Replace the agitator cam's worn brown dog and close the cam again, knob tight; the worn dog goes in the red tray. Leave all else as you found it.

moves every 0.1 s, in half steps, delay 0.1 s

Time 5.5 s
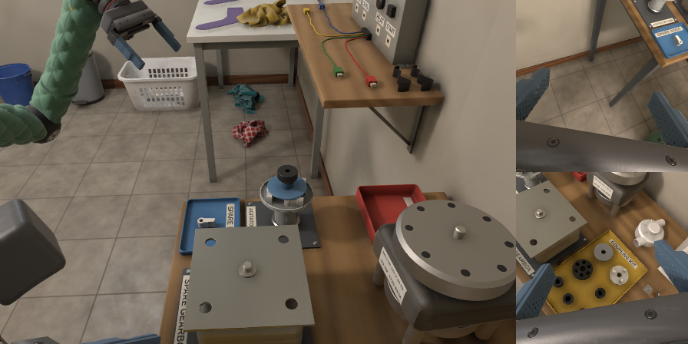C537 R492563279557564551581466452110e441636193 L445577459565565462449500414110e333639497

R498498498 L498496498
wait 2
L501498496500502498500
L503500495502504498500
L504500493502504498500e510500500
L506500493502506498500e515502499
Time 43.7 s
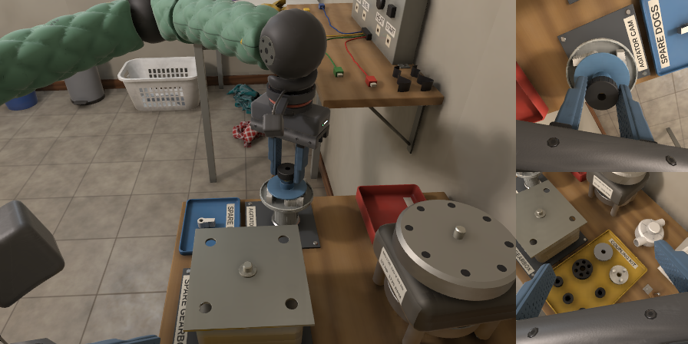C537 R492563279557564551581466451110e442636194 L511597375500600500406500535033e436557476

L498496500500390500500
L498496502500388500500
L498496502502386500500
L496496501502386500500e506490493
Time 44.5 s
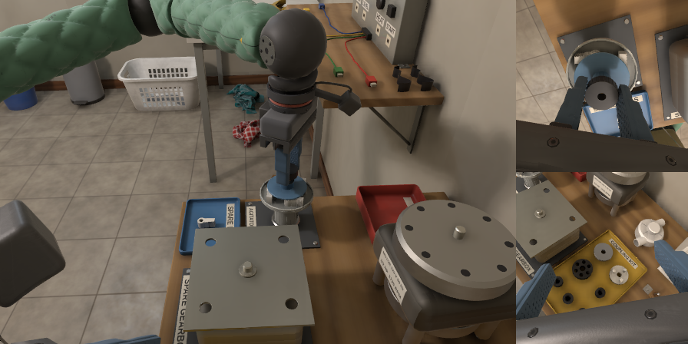C537 R492563279557564551581466451110e442636194 L511597375500600500474500403033e436553476

L496496499500388502500
L496496499500388500500
L496496499500388500500
L496496499500386502500e506490491
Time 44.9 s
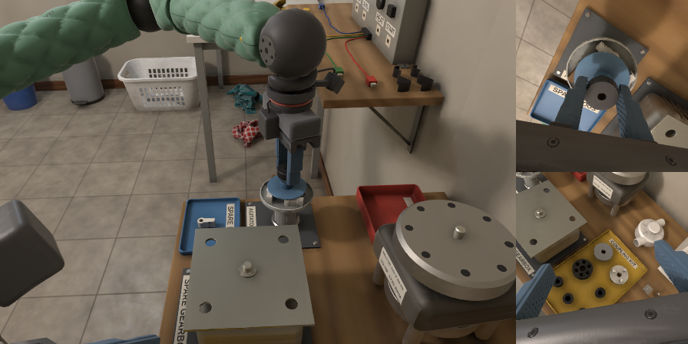C537 R492563279557564551581466451110e442636194 L511597375500600500554500416033e435551476

L496496499500388502500
L497496497502388500500
L497496497502390500500e508490490
L497494497500394500500
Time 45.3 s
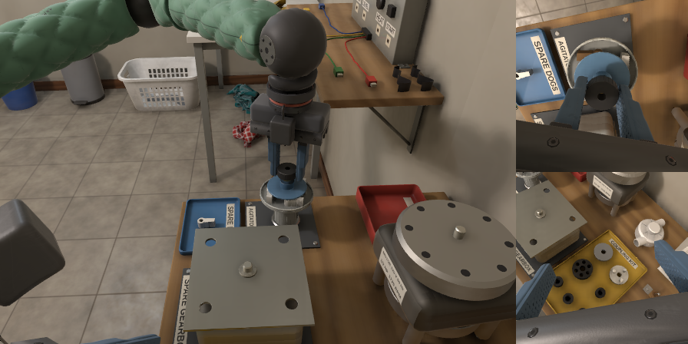C537 R492562279557564551581466452110e442636194 L511597375500600500599500484033e435547476

L497488497500434500500
L497482497
L498484498500496500500
hold
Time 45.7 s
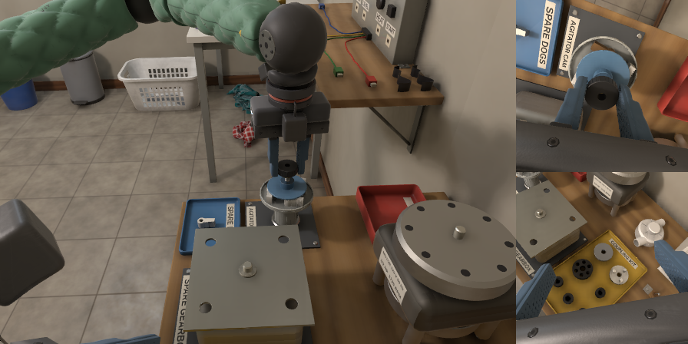C537 R492562279557564551581466451110e442636194 L511594375500600500599500513033e434546475

hold
L489488485500510500500
L476480468500524500500
L461478444500548500500
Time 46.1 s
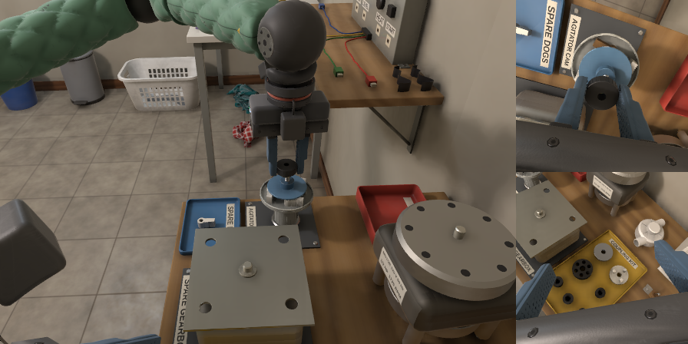C537 R492563279557564551581466451110e442636194 L509593372500600500600500505033e435545474

L448484427500570500500e530494468
L444494420500586500500
L446500421500592500500
L447508423498590502500
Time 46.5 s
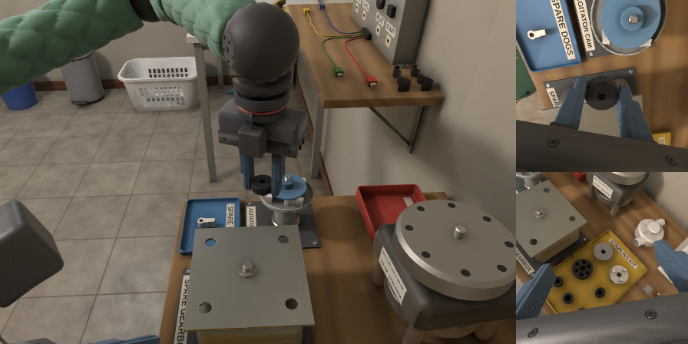C537 R492563279557564551581466451110e442636194 L498591356500600501585500448033e441544468

L447512423498582502500
L456520439500560500500e532512464
L468522458500536500500
L482522480500516500500
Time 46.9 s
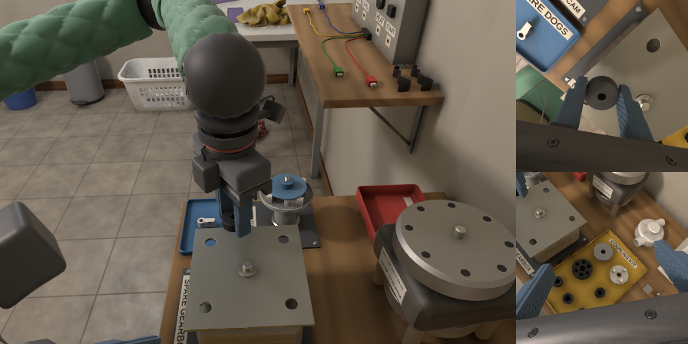C537 R492563279557564551581466451110e442636194 L489596343500600500553501415033e447546461

L493516494
L498510500498500500500
L500506502
L500502502
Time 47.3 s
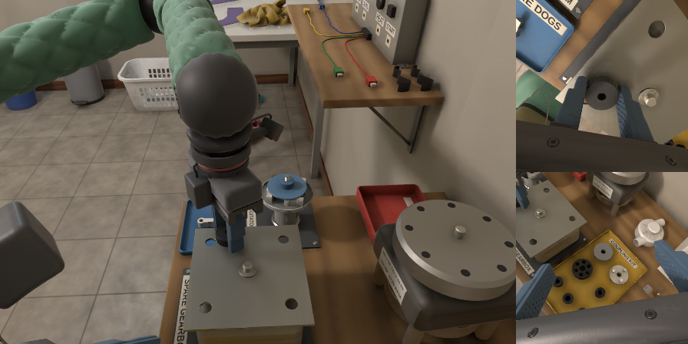C537 R492563279557564551581466451110e442636194 L489599342500600500552500414033e448548461

hold
hold
L498498500500500500511
hold
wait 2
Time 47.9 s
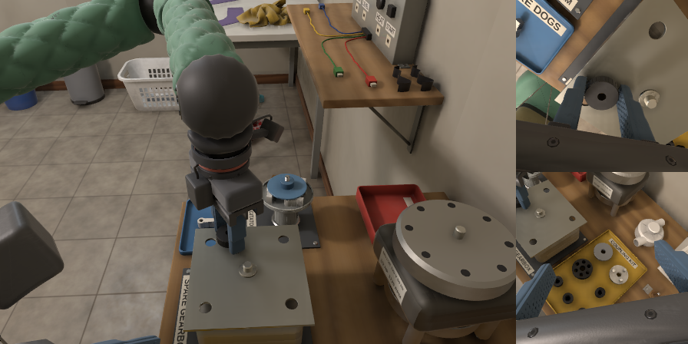C537 R492563279557564551581466451110e442636194 L489599342500600500552500414044e448548461

L498486502
L498468502
L504454509497508493500
L517450524493522484500
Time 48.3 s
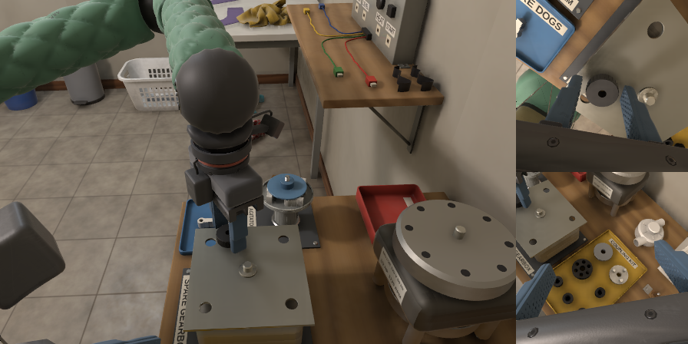C537 R492563279557564551581466451110e442636194 L489595342500600499551499414044e447546462

L533454546488542471500
L545468565485564456500e432528583
L551486577488574444492
L555494578493578437500
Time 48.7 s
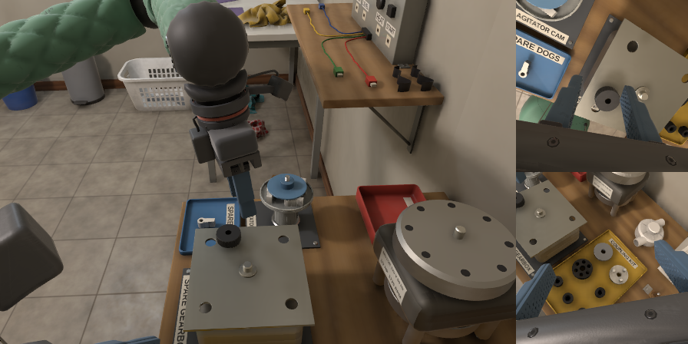C537 R492563279557564551581466452110e442636194 L497587353523596487515483403044e433550478

L555504576501574433500
L557512576505568429500
L547518566507552440500e415548561
L534524549507532461500
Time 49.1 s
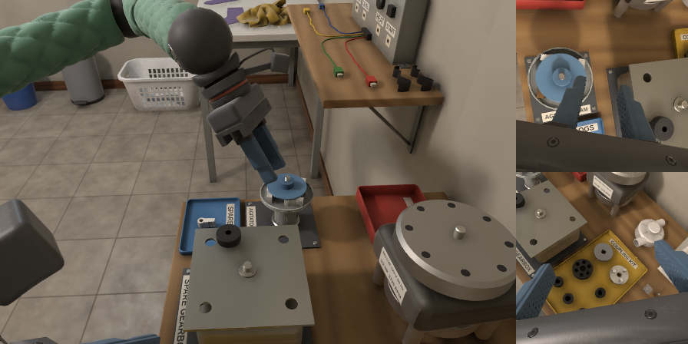C537 R492562279557564551581466451110e442636193 L507589367551580469462488408036e417561492

L519520525505516479500
hold
hold
hold
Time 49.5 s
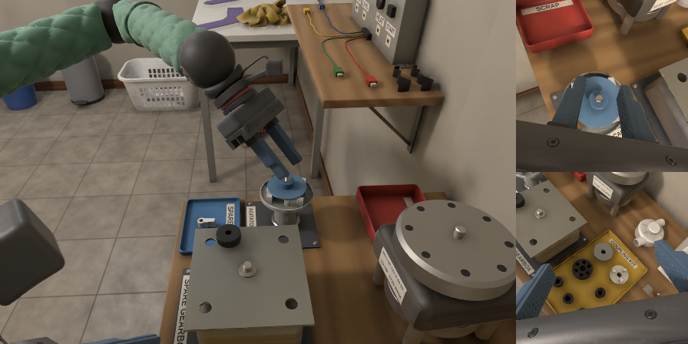C537 R492563279557564551581466451110e442636194 L513593374560571463447500415036e408565498

hold
L498510498
L498522498500498500500
L498526498
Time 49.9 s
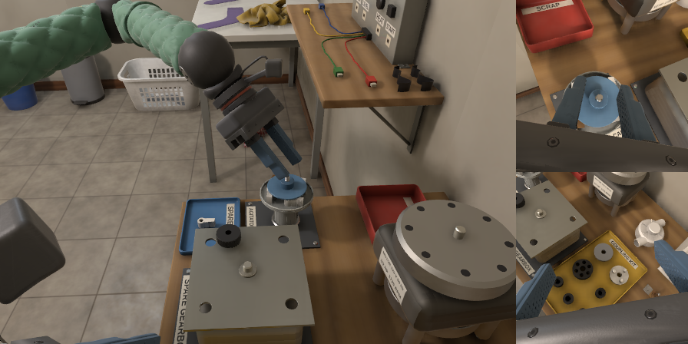C537 R492562279557564551581466452110e442636194 L513595374560571463448500415036e408566498

L497524497
L497516497
L498508498500500500464
hold
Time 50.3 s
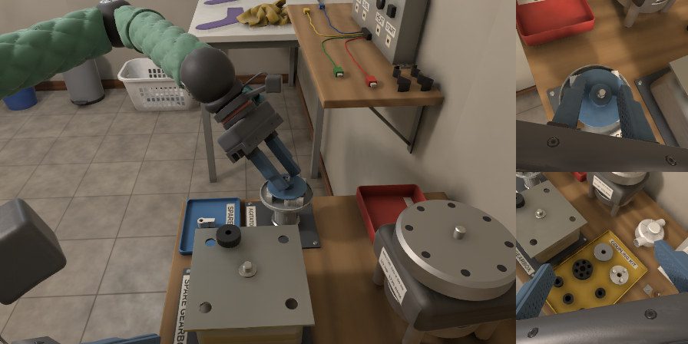C537 R492563279557564551581466452110e442636194 L512600374561571463448500415036e408568498

hold
hold
hold
hold
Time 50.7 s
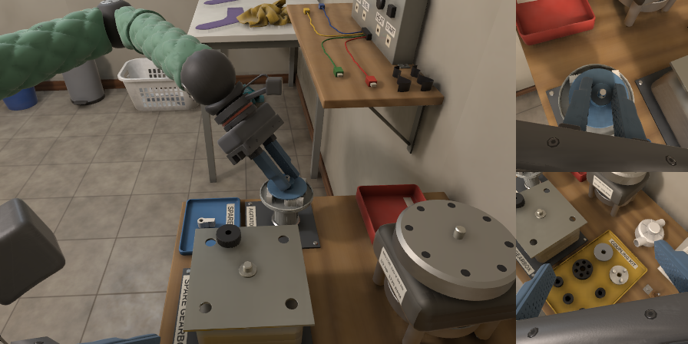C537 R492562279557564551581466452110e442636194 L513600374560571463448500415023e408568498

hold
L497488497
L497476497
L498464498
L499458496
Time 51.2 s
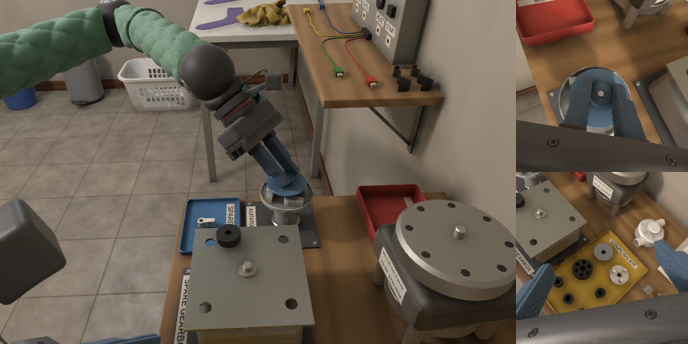C537 R492562279557564551581466452110e442636194 L513596374560571463448500415023e408567498

L495462478500496500500e526484483
L490468453500490500500e548482470
L485480421502480500500e576480451
L482490398502472500500
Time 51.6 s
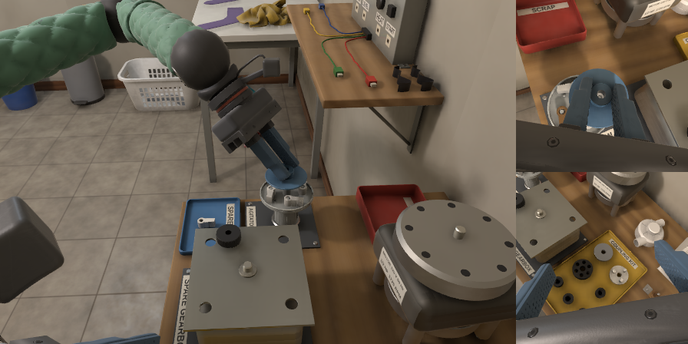C537 R492562279557564551581466451110e441636193 L511590365563571468455500411023e417562492

L480500387502468500500
L481508391500468500500e611490406
L484518415498476498500
L487524446500488498500
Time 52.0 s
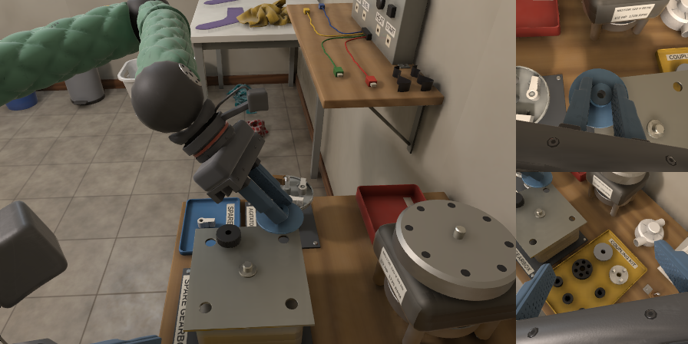C537 R492563279557564551581467452110e442636194 L508592344568571482475500403023e438560475

L492524474500494500500
L495518493
L498512502
L498506502
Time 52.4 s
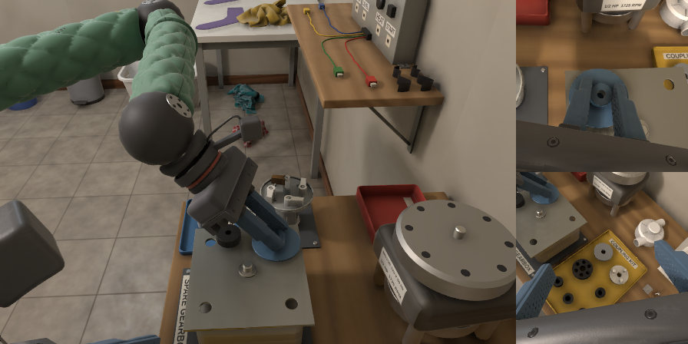C537 R492562279557564551581466451110e442636194 L507597340569571484477500403023e441562471

hold
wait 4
L500498502
hold
hold
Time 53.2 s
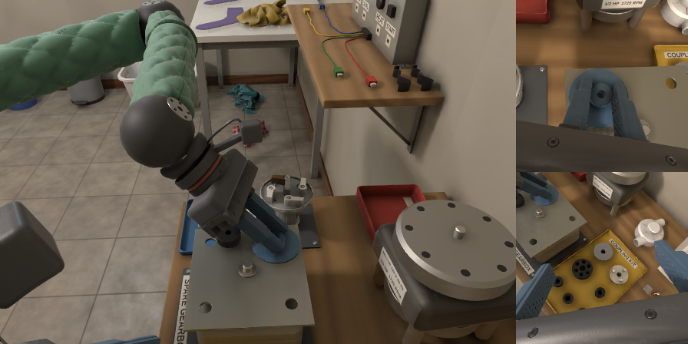C537 R492563279557564551581466451110e442636194 L507597340569571484477500403023e441563471

hold
L498498500500500500513
hold
hold
hold
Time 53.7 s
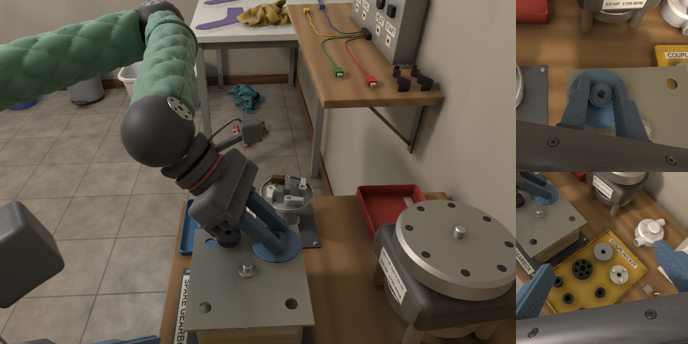C537 R492563279557564551581466451110e442636194 L507597340569571484477500403036e441563471

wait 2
L498488500
L498476500
L498468510
L497470530e479488522
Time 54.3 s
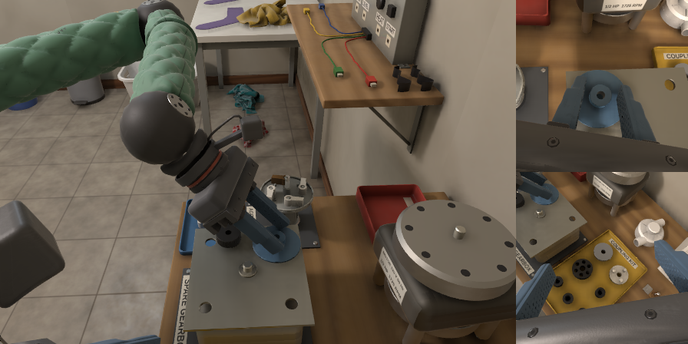C537 R492563279557564551581466451110e442636194 L507595340569571484477500403036e441561472

L499478559500498500500e458492544
L501486586500496500500e440504558
L504496601500496500484e428516566
L503500607500494500500e422516567
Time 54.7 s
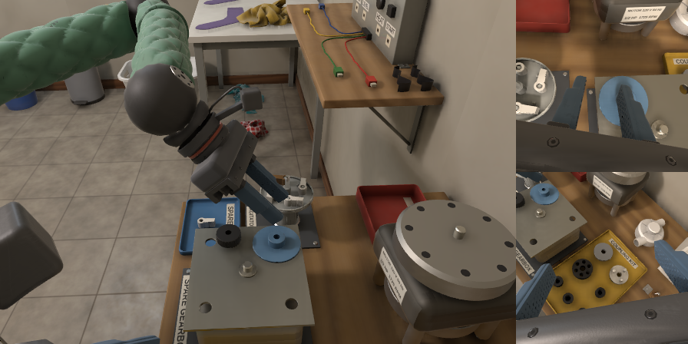C537 R492562279557564551581466452110e442636194 L507591355569571485479500402036e428560484

L503508607500494500500e421522562
L504514603500496500500e422522555
L502520582500496500500e437522544
L499524553e462520524
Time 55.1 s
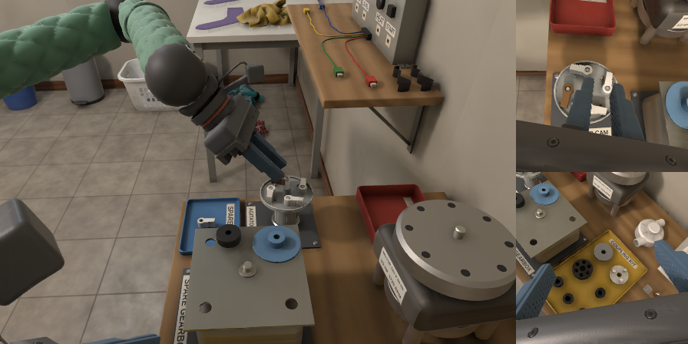C537 R492562279557564551581466451110e442636193 L509594377569571487482500402020e411564496

L499516524e486510507
L501506506
hold
hold
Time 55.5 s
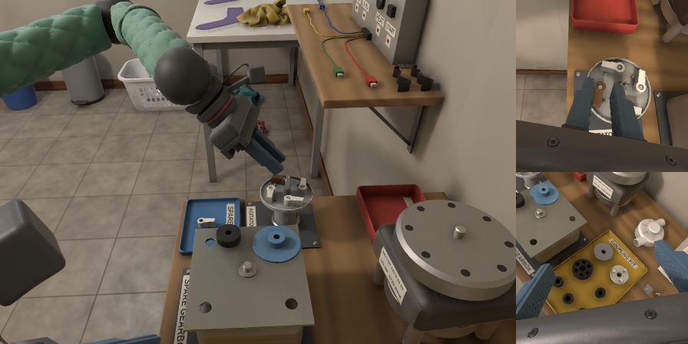C537 R492563279557564551581466451110e442636194 L509597382569571488483500401020e408565498

L496496499
hold
hold
L497496495
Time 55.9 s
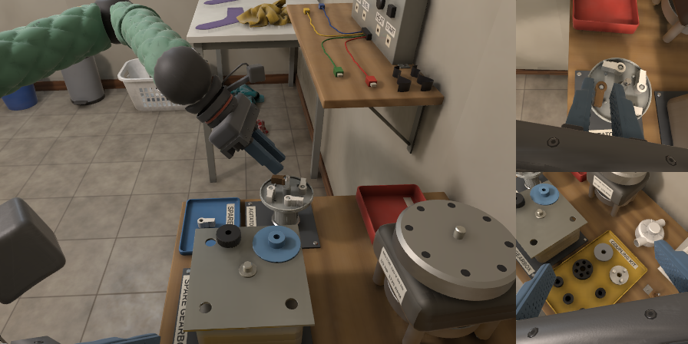C537 R492562279557564551581466452110e442636194 L509597383569571488483500401020e408565498

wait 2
L498496498
hold
L498498498
L498508498
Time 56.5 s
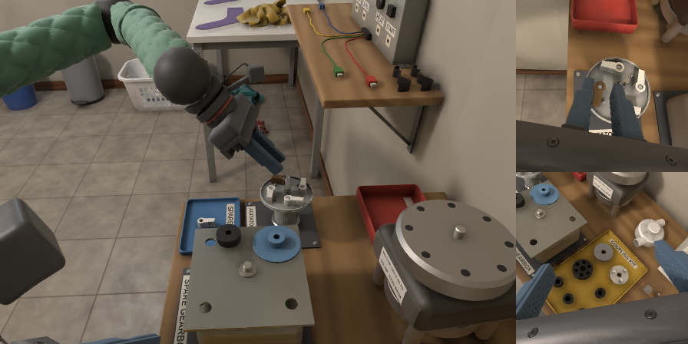C537 R492562279557564551581466452110e442636194 L509597382569571488483500401020e408565498

L500518498500502498500
L500522498
L498520500
L498514500
